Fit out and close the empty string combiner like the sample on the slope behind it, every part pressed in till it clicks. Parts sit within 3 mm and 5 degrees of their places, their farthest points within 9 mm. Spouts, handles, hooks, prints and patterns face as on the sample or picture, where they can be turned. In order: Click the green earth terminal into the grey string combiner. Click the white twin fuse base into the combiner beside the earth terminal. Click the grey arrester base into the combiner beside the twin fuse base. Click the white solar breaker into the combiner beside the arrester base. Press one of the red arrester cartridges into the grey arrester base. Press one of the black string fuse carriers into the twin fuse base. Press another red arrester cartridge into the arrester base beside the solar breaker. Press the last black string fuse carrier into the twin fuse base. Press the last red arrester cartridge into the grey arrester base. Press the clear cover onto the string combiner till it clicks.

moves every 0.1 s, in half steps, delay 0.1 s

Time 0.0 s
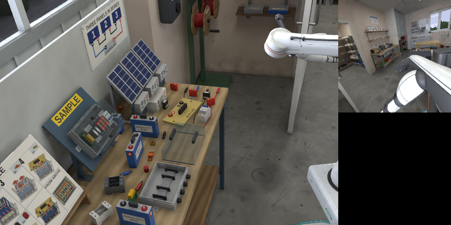C536 R631668574525567570597481484136t521485675i530648677m506649678r482650673l460647646e666630470

hold
B503497500
B511489500
B523479500
B532469500
B538463500
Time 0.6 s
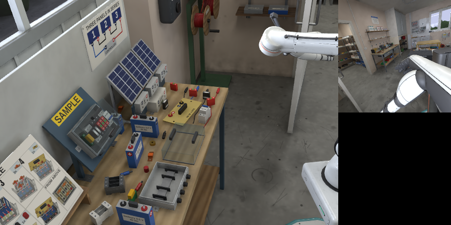C536 R622668582524567571597481484136t521485675i530649677m506649678r482650673l460647646e658630477

B541460500
B541462500
B536466500
B528473500
B520481500
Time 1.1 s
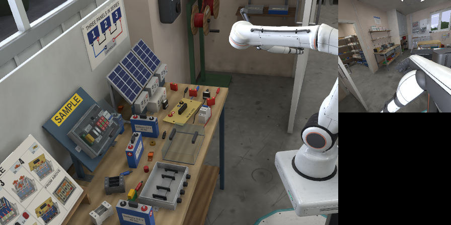C536 R601669601525567570597481484136t521484675i530648677m506649678r482650673l460647646e636630496

B509492500
hold
hold
hold
hold
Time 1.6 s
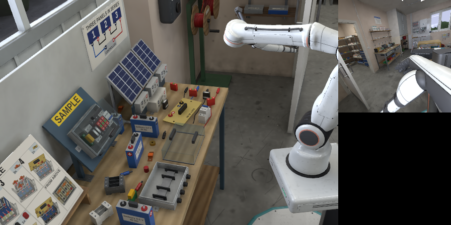C536 R599668602525567570597481484136t521484675i530649677m506649678r482650673l460647646e634630498

hold
Ri499500500m500493500r500499500
Ri496500500m500459494r500474501l501492504
Ri493500500m501425465r501432485l504456509
Ri493500499m503428440r503413443l509416484
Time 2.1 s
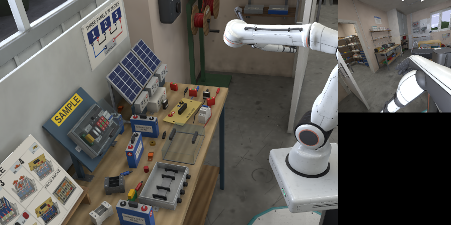C536 R599669602525567570597481484120t521485675i526648677m505603668r482617672l462632652e634630498

Rm504459439r503441428l509420443
Rm502488463r502478446l506460435
Rm500498487l501495461
Rm500499496r501500497l499504488
Rt500502500i500499500r501501494l501500494
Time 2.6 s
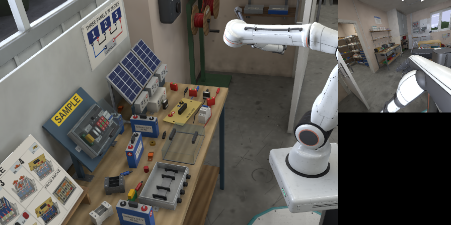C536 R599668602525567570597481484097t521484675i522643678m509562607r486556600l469556589e634630498

R493504498495496498500t500507501i500494500r500501494
R485510495488492496500t500512501i500491500
R472516494480486497500t500515501i500492499
R461522494473482496500t500513500i500491499
R455526494470480495500t500512500i500489500
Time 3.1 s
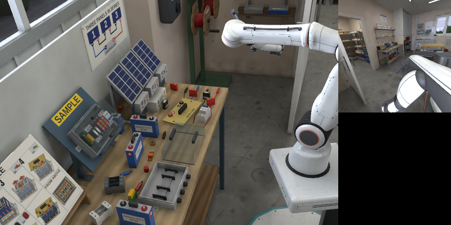C536 R593673601521576562597477496073t522502677i522630678m509562606r486557594l470555585e633629499

R455528494470480495500t500512500i500488500
R457526494470480495500t500512500i500488500
R457526494469478493500t500511500i500489500
R456526492470478495500t500510500i500495500
R455524490471476497500t500503500i500495500
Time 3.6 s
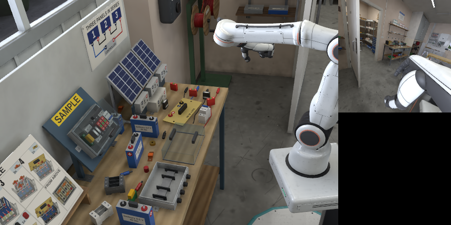C536 R581681598517590541594473522047t522519677i522613678m509562606r486557594l470555585e627628503

R454524486471476497500t500503500
R455524484471476497500t500502500i500496500
R455524484473476496500t500518498i501482498m500500496r500500497l500501497
R457522483473476496500t500501500i500499500m500501500r500500499l501500500
R457522483473474496500i499505500m500500501r500500501l500500501
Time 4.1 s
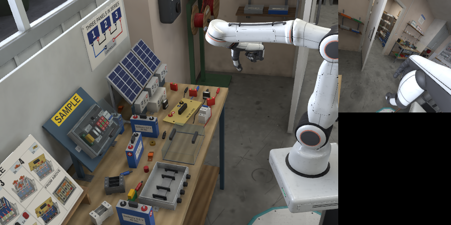C536 R568688592515597519584477549028t522531676i522600677m509562603r486557592l470556583e622628507

R457520483473474496500
R455522479473474496500
R457520478473474498500i500501500
R457518478474472500500
R458518476474472500500
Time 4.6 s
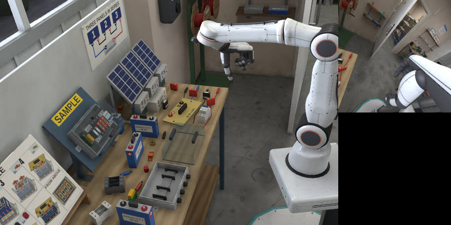C536 R556694585518598497568490572042t522522677i521610678m509562606r486557594l469556585e616628510

R458518476475474497500
R458518476475474497500
R457516474476472499500
R459516473477470501500
R461514472477472501500
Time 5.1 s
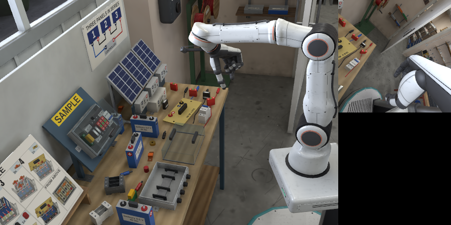C536 R545699577525595480547507588042t522522677i521610678m509562606r486557594l469556585e611628513

R461514472476472499500
R458514471478470500500
R460514471478470500500
R463512472478470500500
R462512470477470501500
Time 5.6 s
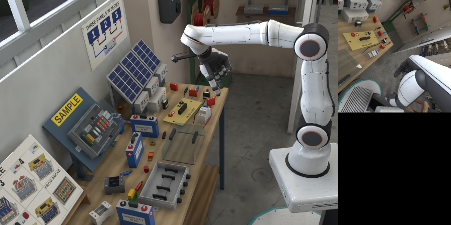C536 R534703569535588468521526594042t522522677i521610678m509562606r486557594l469556585e604629515

R462512470477470503500
R463512472480470504500
R465510471480470504500
R464510469479470502500
R464510469482470503500
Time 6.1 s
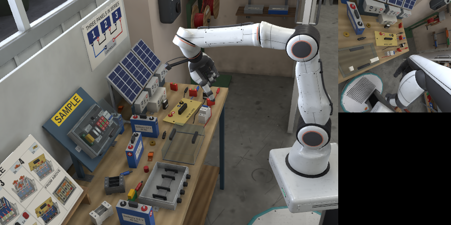C536 R524706560545581462493545589042t522522677i521610678m509562606r486557594l469556585e598630517

R464510469482470503500
R466510468480468504500
R465510471481468506500
R466508468483468505500
R466508468483470507500
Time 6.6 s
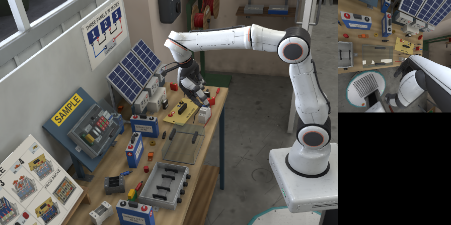C536 R515709552555575464467559574042t522522677i521610678m509562606r486557594l469556585e592632519

R466510468483468507500
R467508470483468507500
R467508470483468507500
R466508468483468507500
R468510468484468508500
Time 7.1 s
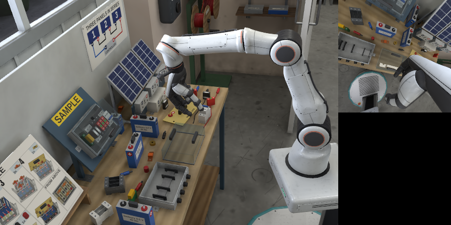C536 R505711544563572471445567549042t522522677i521610678m509562606r486557594l469556585e585635519

R468510468484468508500
R469508469484470508500
R467508470485470510500
R479506480490480506500
hold
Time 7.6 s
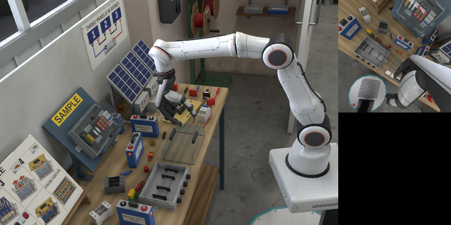C536 R496714536565573480430568522042t522522677i521610678m509562606r486557594l469556585e580637520

R504498500499502503500
hold
R503498501
hold
hold
R504496499
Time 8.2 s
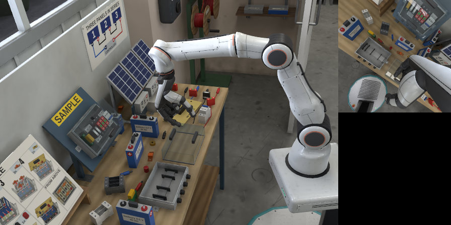C536 R497714536564574479430568523042t522522677i521610678m509562606r486557594l469556585e580637520

R506496498
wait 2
R503498501
hold
R496500495498494501500
R480504482493480505500
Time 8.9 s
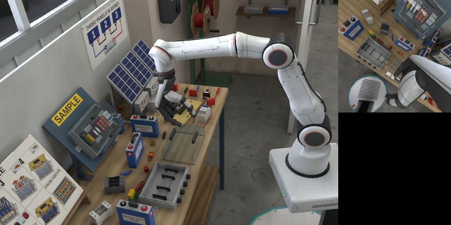C536 R497714536564574479430568522042t522522677i521610678m509562606r486557594l469556585e580637520

R467510472488470509500
R464512469487466511500
R466510468485466512500
R467510466485466512500
R465510466488468513500
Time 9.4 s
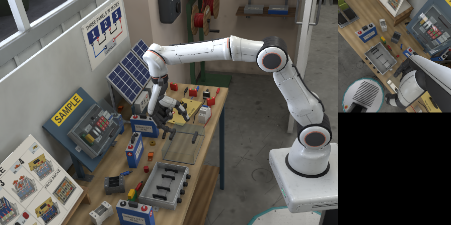C536 R488717529563577489422563493042t522522677i521610678m509562606r486557594l469556585e574640520

R465510466488468513500
R465510466487468516500
R464512465487468516500
R464510465489468515500
R464510463490468517500
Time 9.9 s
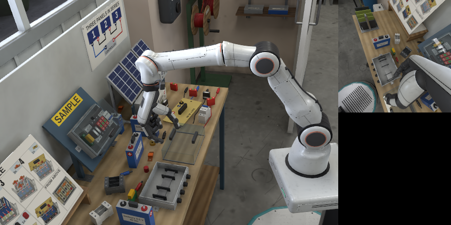C536 R477720520555584499422550462042t522522677i521610678m509562606r486557594l469556585e567644519

R464510463488468518500
R464510463488470518500
R464510463488470520500
R463510461491468521500
R463510461491470521500
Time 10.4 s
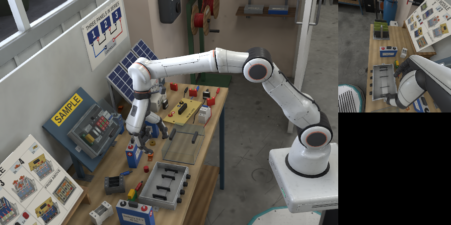C536 R466724510540591504431533435042t522522677i521610678m509562606r486557594l469556585e562648517

R463512461489470522500
R463510461489470522500
R463508461491472521500
R461508457492472523500
R463510456490472523500
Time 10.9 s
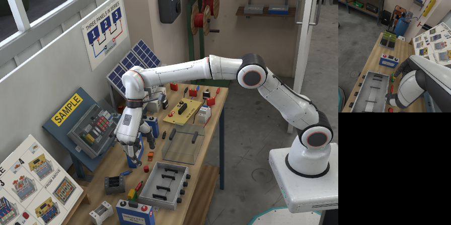C536 R454727498521598505449515416042t522522677i521610678m509562606r486557594l469556585e556653515

R464516458490472523500
R464530463492474523500
R470542469493480520500
R484546481496488512500
R495540493498496505500
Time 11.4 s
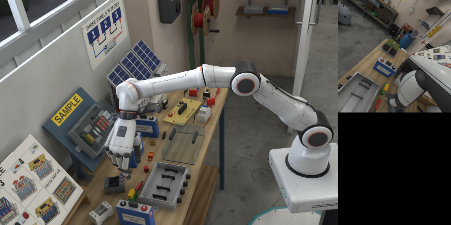C536 R444736488501600501468501405042t522522677i521610678m509562606r486557594l469556585e551659514

R500526500
R503514503
R503506501
R502502499
hold
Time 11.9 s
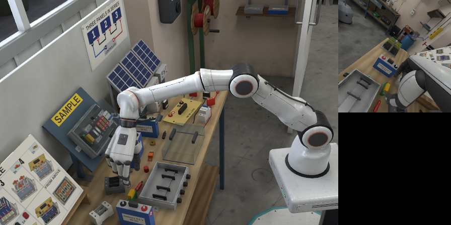C536 R443741487500600500469500405042t522522677i521610678m509562606r486557594l469556585e551659514

hold
hold
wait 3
R495514498
R487530494
R482546492
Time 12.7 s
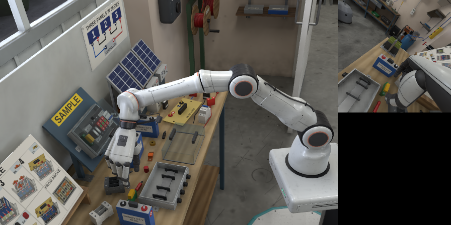C536 R442745486500600500468500405042t522522677i521610678m509562606r486557594l469556585e549662513

R479550491
R486552493500500500500
R492548497
R497540499
R500528500
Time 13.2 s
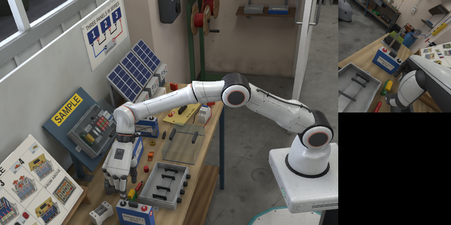C536 R438758485501600500469501405042t522522677i521610678m509562606r486557594l469556585e544669513

R502520499
R503512501
hold
hold
R502498499
hold
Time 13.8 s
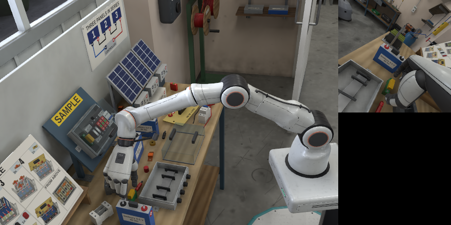C536 R438762485501600500468500405042t522522677i521610678m509562606r486557594l469556585e543670513

Rt500504500i500498500
Rt500506500i500495500
Rt499506500
Rt499505500i500495500
Rt500504500i500495500
Rt500504500
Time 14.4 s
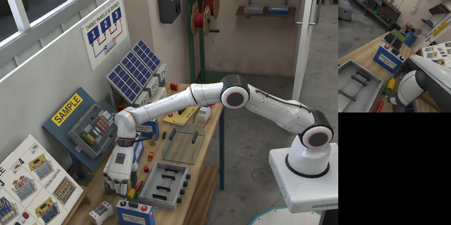C536 R438762485501600500468500405032t521529677i522605678m509562606r486557594l469556585e543670513

Rt500504500i500495500
Rt500504500i500495500
Rt500504500
Rt500504500i499495500
Rt500504500i499495500
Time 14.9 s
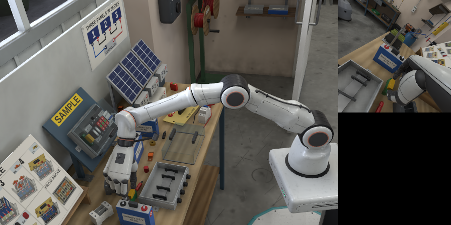C536 R438762485501600500468500405023t521535677i522598678m509562605r486557594l469556585e543670513

Rt500504500i500495500
Rt500504500i500494500
Rt500505500i500494500
Rt500504499i500495499r500500499l501500499
Rt501515496i502486496m500500496r500500496l501500497
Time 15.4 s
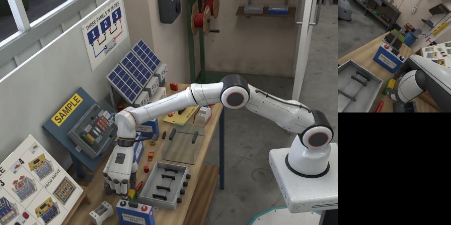C536 R438762485501600500468500405017t521539677i521593679m509562605r486557594l469556585e543670513

R502498499502502499500t502524492i504477492m500499495l501501496
R502498499t502527491i504474491r500500496l501501496
Rt502528492i504473491m500500495r500500496l501501496
R503494501m500500495r500500496
R503476501r500501496l500501497
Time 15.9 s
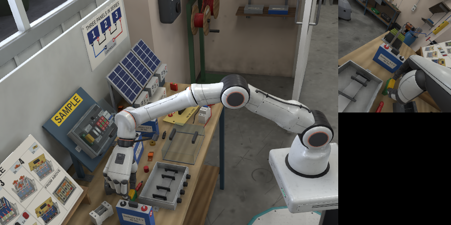C536 R438762484501600501468501405014t521541676i522591678m509561599r486557588l470557579e543669513

R503456501498504501500m500500496r500501496l500501497
R497446499498516501500t503528491m500500496r500501496l500501497
R497448497500528500500
R494462496501534502500m500501496r500501497l500501497
R494478496501538502500
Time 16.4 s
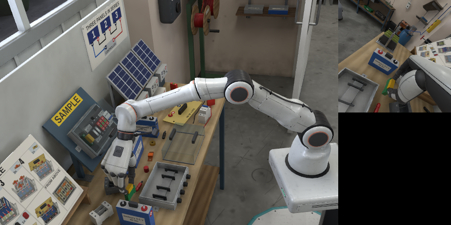C536 R437752484501600500457501410014t521541676i522591678m509561593r486558583l470558575e547663512

R497490497501538502500r499502498l500501498
R499492496499538503500m500502498r499502498
R503492497499536503500
R507492497501536502500
R512492497501536502500
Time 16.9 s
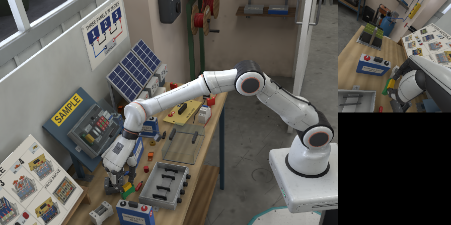C536 R436748483501600500426500433015t521541676i521592678m509564589r486560580l469560572e557652509

R516492498501536502500
R521492498501536502500
R523492499501538502500
R527492502500538500500
R530492501500536500500
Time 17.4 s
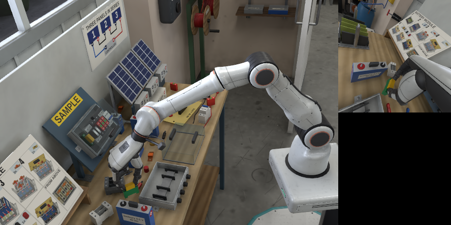C536 R441747483500600499407500463015t521541676i521592678m509564589r486560580l469560572e567644506

R535492501502534499500
R539492502502534499500
R542494503502536499500
R545494504502536499500
R549494504503536497500
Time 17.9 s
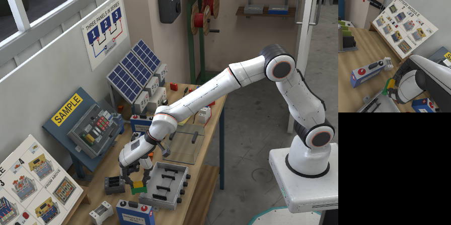C536 R450745483500600499400500496015t521541676i521592678m509564589r486560580l469560572e579637503

R553494505503536497500
R554502506501536497500
R552512505501534497500
R536528505503526497500
R519540503504514499500
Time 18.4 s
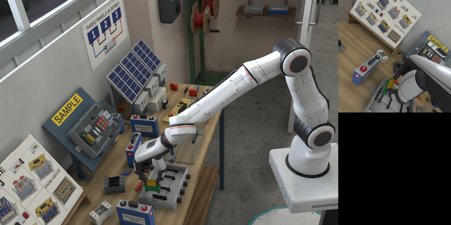C536 R464747484500600498404501529015t521541676i521592678m509564589r486560580l469560572e586634501

R508536503
R505522502
R503508501
R503504501
R501502502
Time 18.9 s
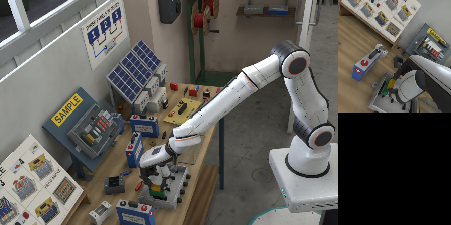C536 R465754484501600500405501532015t521541676i521592678m509564589r486560580l469560572e584635500

hold
hold
hold
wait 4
R506496500500502500500
R508496499
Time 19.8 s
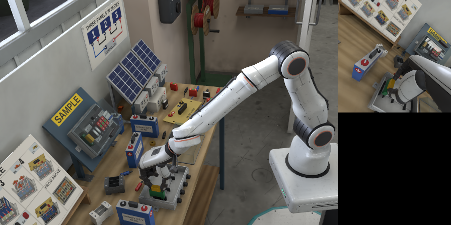C536 R465754484501600500406501533015t521541676i521592678m509564589r486560580l469560572e584635500

R506500500500502500500
R503504501
R503510501
R503514501
R503516501
